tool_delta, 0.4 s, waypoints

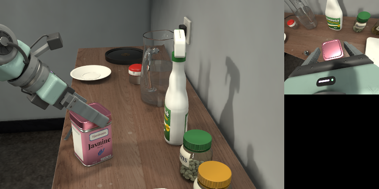R -116 345 635, 58 71 40, 57 0 -82, 95. Base. Camera 465, 0 43 90, 100 0 0

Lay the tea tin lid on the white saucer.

R500500500500500500461
